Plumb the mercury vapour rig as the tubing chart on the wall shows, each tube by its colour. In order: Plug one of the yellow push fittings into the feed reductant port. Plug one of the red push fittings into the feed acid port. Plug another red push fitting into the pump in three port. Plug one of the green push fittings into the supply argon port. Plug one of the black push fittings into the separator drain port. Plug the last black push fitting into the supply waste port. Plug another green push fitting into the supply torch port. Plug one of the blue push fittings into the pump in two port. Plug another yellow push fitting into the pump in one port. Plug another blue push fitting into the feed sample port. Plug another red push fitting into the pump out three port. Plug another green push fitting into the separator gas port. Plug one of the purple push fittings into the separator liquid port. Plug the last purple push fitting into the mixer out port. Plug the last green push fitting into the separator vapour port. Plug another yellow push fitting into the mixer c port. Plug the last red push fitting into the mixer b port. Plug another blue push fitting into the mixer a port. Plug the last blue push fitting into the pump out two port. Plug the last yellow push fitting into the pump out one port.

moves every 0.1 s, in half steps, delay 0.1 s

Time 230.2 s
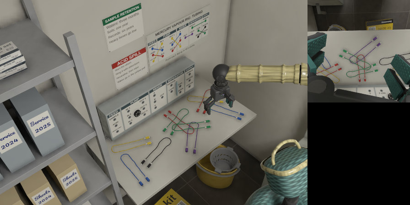C545 R559795528499600500406500466112e671724485

hold
B502500505
B507500517
B513500534
R494502503 B518501549
R492502499 B523501561
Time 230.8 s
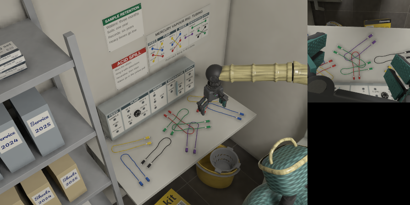C545 R548795528499600500409499459112e665724491

R494500497 B525502567
B526502568
B525502563
B522501555
B517501543
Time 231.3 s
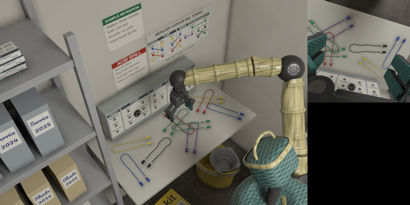C545 R506795521500600500421500438112e629724512

B511500529
R504498498
R508498501
R506498501
hold
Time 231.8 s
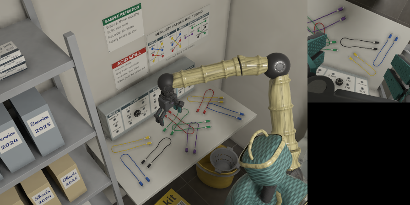C545 R496795517499600500426500433112e615724518

hold
hold
hold
hold
hold
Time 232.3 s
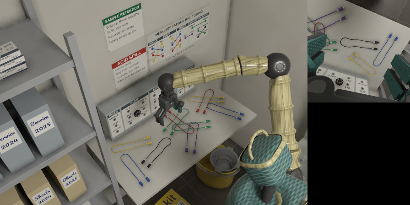C545 R496795517499600500426499433112e615724518

hold
Re500496502
R500502500e498488504
Re497478506
Re495474508
R500500498e495472508
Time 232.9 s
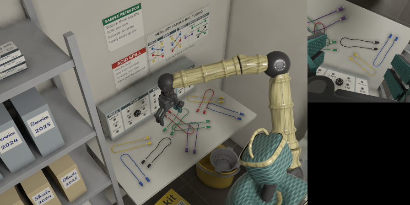C545 R495795517499600500426500433112e615722519

Re495472508
R500500500e495474508
R500498500e497478506
Re500486502
hold
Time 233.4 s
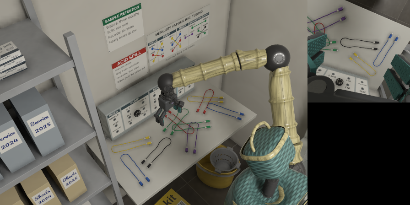C545 R495795517499600500425500433112e614715521

hold
R498500500500502500460
R494508501500508500460
R488520505500518500460
R479534510500528500460
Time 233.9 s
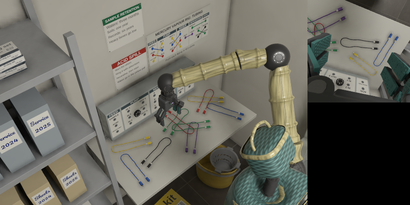C545 R495796518499600500424499435091e613714521

R475542514502534500460
R473544514502536500469e463498489
R473544514502538500500e461500491
R473546516502538502500
R471546515502536502500
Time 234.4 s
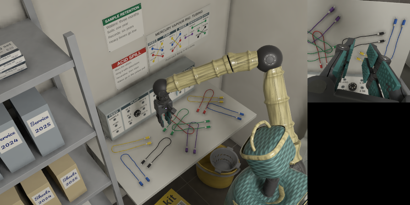C545 R489806521500600501408500462026e603713518

R471544515502536500500
R471544515502538500500
R472546518500538500500e455508490
R472546520500536500500e456512494
R472546522502536502500e453512490
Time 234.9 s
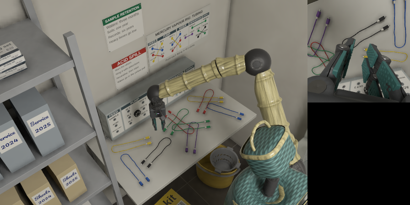C545 R481819526500600502400500496026e591714514

R470546519502538500500e451510486
R470544519502538500500e449512487
R470544519502538500500e451514488
R472544524502536500500e451518490
R472546522502536500500e451520490
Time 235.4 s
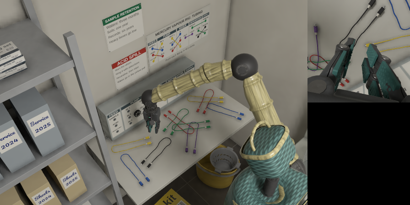C545 R473831532501600502405500530026e577718511

R472546524502538500500e451522490
R472546524502538500500e451524492
R474544526502538500500
R474546524502536500500
R474544526502536500500
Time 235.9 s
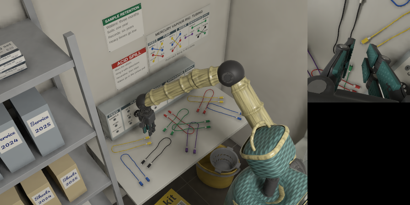C545 R466844538503600502421501561026e563724509

R474546526502538500500
R473546528502538500500
R475546528502538500500e459538504
R475544528502536500500e461540507
R477546528500536500500
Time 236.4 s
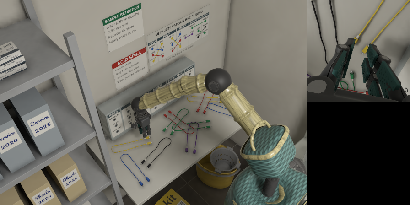C545 R458856546504600502447500585026e551733508

R478544524500534500500
R480540522502530500500
R486534517502522500500
R493526509502514500500
R498514504
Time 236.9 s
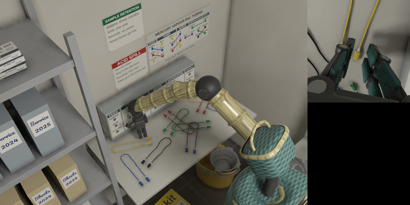C545 R453867552505600501473501596026e541744509

R500504500
hold
hold
R502514500
R502528500
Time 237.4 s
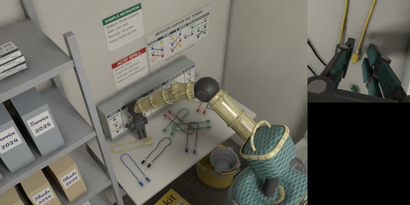C545 R453869553505600501476500597026e540745509

R502536500
R502534500498498500500
R502526500e499516514
R500518500e499510510
R500512498e500504504
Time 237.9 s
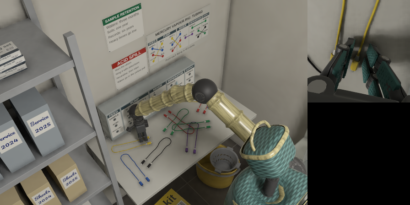C545 R453877553505600501475501597026e538749511

hold
R500506498500500500500
hold
R500504498500500500474
hold
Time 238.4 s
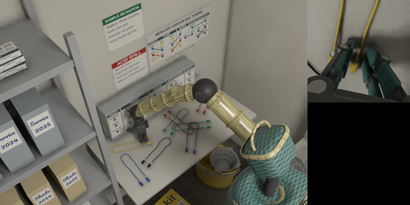C545 R453878553504600501475500597026e538749511

hold
hold
hold
hold
R502478496
R507450493498498500500
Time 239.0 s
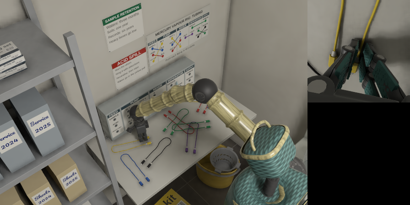C545 R453878553504600501475500597013e538749511

R523424484500492500500
R545414472500488498500e552428480
R560414461500484498500e566420480
R566420458498480498500
R570424456498480498500
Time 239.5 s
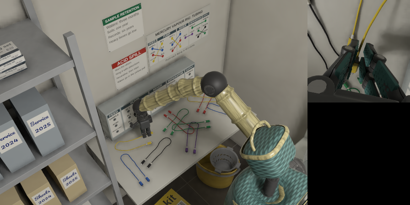C545 R462860547504600502467499594013e549733506

R572424454498480498500
R570422452498480498500e583430475
R572422452500478498500e588434478
R572424456500480498500
R570424454498480498500
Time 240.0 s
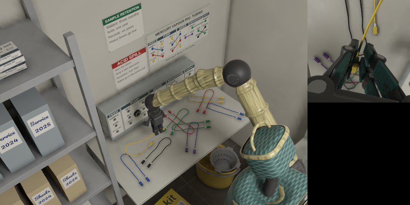C545 R480840535504600503449499586013e571714499

R570424454498480498500
R570424454498480498500e596456478
R570424456498480498500e602462481
R572424456498480498500e602466477
R572424456500478498500e603470475
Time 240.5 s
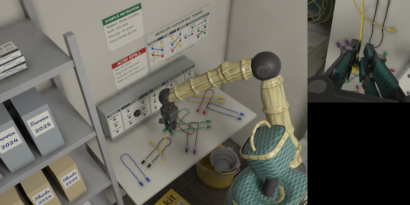C545 R499820522504600504434500575013e596700491

R572424456500480498500
R572424454498480498500e613488498
R572424454498480498500e625510543
R572426458498478498500e628530576
R570426460498478498500e621544589
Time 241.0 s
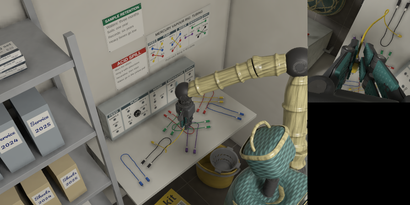C545 R518800510503600505421499561013e626696489

R568424456498474498500e606556594
R560428457500470498500e584564596
R533454471500466498500e540564598
R497484488498464498500e494560594
R455522506498464498500e449542574
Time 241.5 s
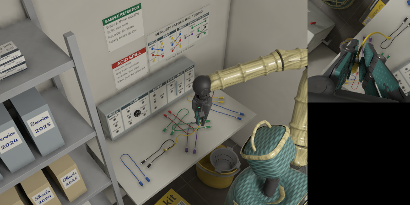C545 R534782499501600506408499539013e651710512

R426550520498468498500e423526553
R416564525500472500500e412518538
R415568531500476502500e413520534
R415568533500476502500e413522532
R415568533500478502500e413526530
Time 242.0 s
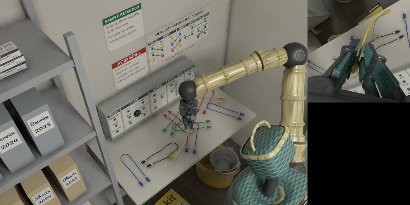C545 R517794504502600506401501512013e632718526

R415568533500478502500e414526523
R415566533502478502500e415520513
R415566533502478502500
R413568532502478502500
R413570534500478502500e418544523
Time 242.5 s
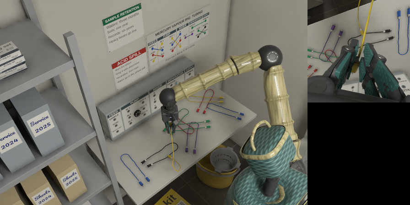C545 R495812513501600506400501491013e608724532

R415568535500480502500e420552523
R417568535500480502500e422552519
R415568535502478502500e422554517
R413568534502478502500e420558515
R413568534502478502500e423560511
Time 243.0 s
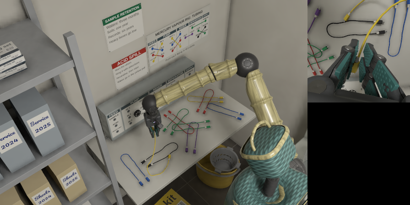C545 R472830522499600506404501472013e586737538

R414568537502478502500e425564509
R415568535500478504500
R413568534500478504500
R414566537502478502500e426570497
R417566535502478502500e428574496
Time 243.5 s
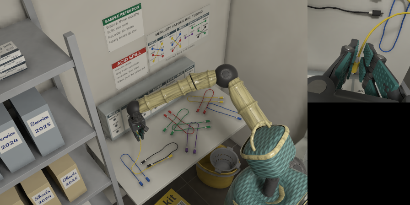C545 R449848532498600505412500453013e565755540

R416564537502480502500e430576492
R426554540502486502500e439570489
R438544541502490502500e449560487
R456528538e467542491
R471514532502498502500e478530494
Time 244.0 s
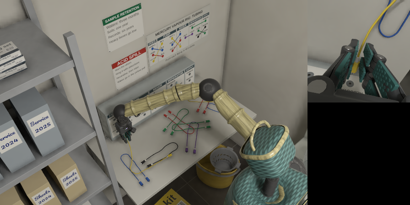C545 R429863542497600505421501439013e547774538

R486506517e490514497
hold
hold
hold
R493500509
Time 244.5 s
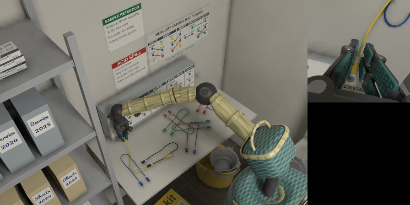C545 R426866546496600505421500439013e544778537

R488500517
R486500517
R489500513502500502500
R491498509506500505500
R491496511507500507500
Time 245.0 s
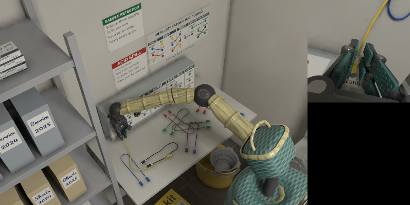C545 R423866550496600505421500439013e542780536

R489494513
R487494515504500504500
R489494515
hold
R498496504
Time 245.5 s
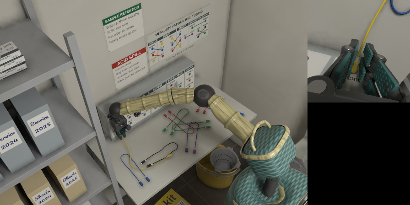C545 R422866551494600508421500439013e542780535

R502498498
R504498496
hold
hold
R502498496500500500512
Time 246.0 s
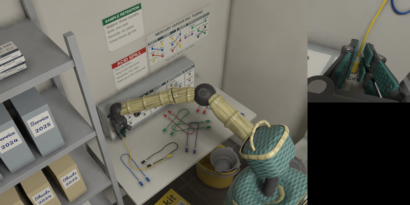C545 R422866551493599509421500438013e542779536

hold
hold
hold
hold
hold
hold
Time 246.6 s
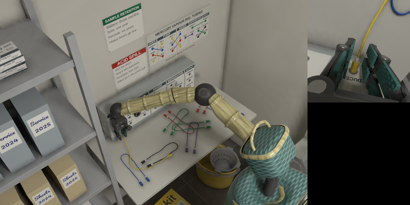C545 R422866551493599509421500438026e543779536

R509478489e512484503
R524458482500498500500e527466508
R555460493500486500500e556460529
R581478513500472500500e580468549
R591496534498464498500e589482558
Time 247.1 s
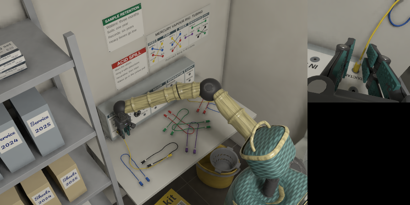C545 R430859549492599509426500433026e549773538

R590504544498460498500e589494558
R586508546498460498500e588502554
R588508546498460498500e588508552
R588506546498462498500e584508546
R584508548498462498500e585512542
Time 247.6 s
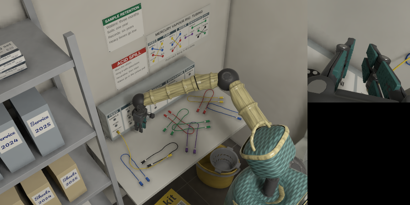C545 R454860560491599505454500411026e573771553

R582506545498460498500e583514537
R582506545498462498500e581514533
R582506547500462498500e580518531
R582508547500460498500e578518527
R580508545500462498500e576518523
